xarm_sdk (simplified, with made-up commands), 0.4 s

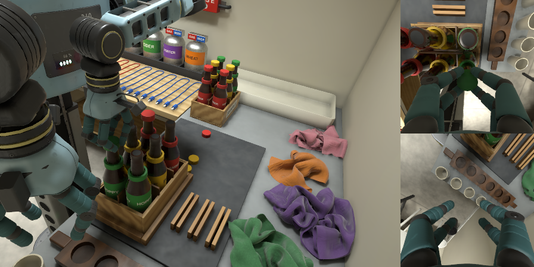R 430 -350 311, 0 0 -100, 81 59 0, 43, tips 18 -30 131, 19 29 131, -19 29 131, -19 -29 131. L 321 -130 249, 0 0 -100, 1 -100 0, 10, tips 19 13 130, 19 -13 130, -19 -14 130, -19 14 130. Base. Camera 651 -456 608, -28 76 -59, 90 42 11
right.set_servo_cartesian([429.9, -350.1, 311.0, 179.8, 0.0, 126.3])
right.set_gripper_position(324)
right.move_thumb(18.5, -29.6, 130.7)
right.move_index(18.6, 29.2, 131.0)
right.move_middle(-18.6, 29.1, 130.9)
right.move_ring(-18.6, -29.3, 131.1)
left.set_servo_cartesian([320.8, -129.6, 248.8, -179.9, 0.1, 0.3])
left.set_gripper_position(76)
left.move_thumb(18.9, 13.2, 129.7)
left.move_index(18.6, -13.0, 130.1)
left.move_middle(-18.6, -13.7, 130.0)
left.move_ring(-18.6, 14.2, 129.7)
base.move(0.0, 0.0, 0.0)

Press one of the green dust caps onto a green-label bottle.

right.set_servo_cartesian([429.9, -350.0, 311.1, 179.9, 0.0, 126.3])
right.set_gripper_position(323)
right.move_index(18.6, 29.1, 131.0)
right.move_middle(-18.6, 29.2, 130.9)
right.move_ring(-18.6, -29.6, 131.1)
left.set_servo_cartesian([321.3, -129.7, 237.0, -179.9, 0.2, 0.3])
left.set_gripper_position(0)
left.move_thumb(17.9, -0.7, 123.8)
left.move_index(19.6, 11.0, 118.1)
left.move_middle(-17.6, 10.2, 118.0)
left.move_ring(-17.6, -9.7, 117.8)
base.move(-0.1, -0.1, 0.0)
